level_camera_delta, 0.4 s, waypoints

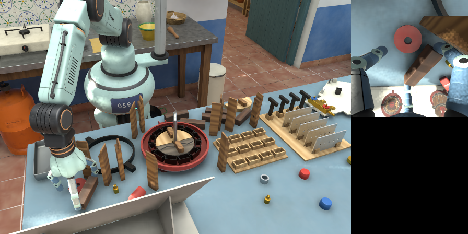R -279 650 531, 5 100 -2, 99 -5 -16, 103, tips 0 -56 148, 55 26 147, -55 26 147. Base. Camera 687, 0 59 81, 100 -1 0

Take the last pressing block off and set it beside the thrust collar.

R500511501500499498485t500500500i484497501m516497500 B500500500
